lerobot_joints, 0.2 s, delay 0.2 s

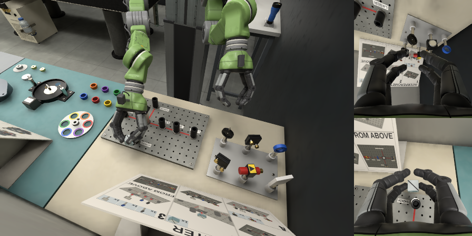R joints -33 10 55 36 145 63 -84, 693 121 108, 74 18 -64, 24 -97 0, 6, tips 18 -12 144, 18 9 143, -18 19 146, -18 -19 146. L joints 26 -40 77 95 144 112 54, 474 390 192, 58 28 -77, -44 90 0, 28, tips 18 22 147, 18 -22 147, -18 -22 147, -18 21 146. Torso joints 726. Base. Camera 890 378 586, -56 -24 -79, -41 91 1
{"right_j1.pos": -32.6, "right_j2.pos": 10.2, "right_j3.pos": 54.6, "right_j4.pos": 36.3, "right_j5.pos": 145.3, "right_j6.pos": 63.1, "right_j7.pos": -84.0, "right_grip.pos": 5, "right_thumb_x.pos": 18.4, "right_thumb_y.pos": -12.3, "right_thumb_z.pos": 144.3, "right_index_x.pos": 18.4, "right_index_y.pos": 9.4, "right_index_z.pos": 143.2, "right_middle_x.pos": -18.4, "right_middle_y.pos": 18.7, "right_middle_z.pos": 146.3, "right_ring_x.pos": -18.4, "right_ring_y.pos": -18.7, "right_ring_z.pos": 146.3, "left_j1.pos": 26.0, "left_j2.pos": -39.8, "left_j3.pos": 76.8, "left_j4.pos": 94.7, "left_j5.pos": 143.6, "left_j6.pos": 111.8, "left_j7.pos": 53.5, "left_grip.pos": 22, "left_thumb_x.pos": 18.4, "left_thumb_y.pos": 22.1, "left_thumb_z.pos": 146.6, "left_index_x.pos": 18.4, "left_index_y.pos": -21.9, "left_index_z.pos": 146.5, "left_middle_x.pos": -18.4, "left_middle_y.pos": -21.9, "left_middle_z.pos": 146.5, "left_ring_x.pos": -18.4, "left_ring_y.pos": 21.4, "left_ring_z.pos": 146.4, "t1.pos": 725.9, "forward.pos": 0.0, "left.pos": 0.0, "turn_left.pos": 0.0}

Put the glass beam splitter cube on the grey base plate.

{"right_j1.pos": -41.4, "right_j2.pos": -14.0, "right_j3.pos": 73.1, "right_j4.pos": 51.5, "right_j5.pos": 128.6, "right_j6.pos": 81.3, "right_j7.pos": -78.2, "right_grip.pos": 0, "right_thumb_x.pos": 18.4, "right_thumb_y.pos": -2.5, "right_thumb_z.pos": 139.9, "right_index_x.pos": 18.4, "right_index_y.pos": -4.1, "right_index_z.pos": 136.8, "right_middle_x.pos": -18.4, "right_middle_y.pos": -4.3, "right_middle_z.pos": 136.3, "right_ring_x.pos": -18.4, "right_ring_y.pos": 4.2, "right_ring_z.pos": 136.3, "left_j1.pos": 25.9, "left_j2.pos": -38.5, "left_j3.pos": 74.5, "left_j4.pos": 95.7, "left_j5.pos": 143.4, "left_j6.pos": 111.9, "left_j7.pos": 53.5, "left_grip.pos": 22, "left_thumb_x.pos": 18.4, "left_thumb_y.pos": 22.2, "left_thumb_z.pos": 146.3, "left_index_x.pos": 18.4, "left_index_y.pos": -21.5, "left_index_z.pos": 146.5, "left_middle_x.pos": -18.4, "left_middle_y.pos": -21.5, "left_middle_z.pos": 146.5, "left_ring_x.pos": -18.4, "left_ring_y.pos": 21.7, "left_ring_z.pos": 146.5, "t1.pos": 729.6, "forward.pos": 0.2, "left.pos": -0.1, "turn_left.pos": 0.0}
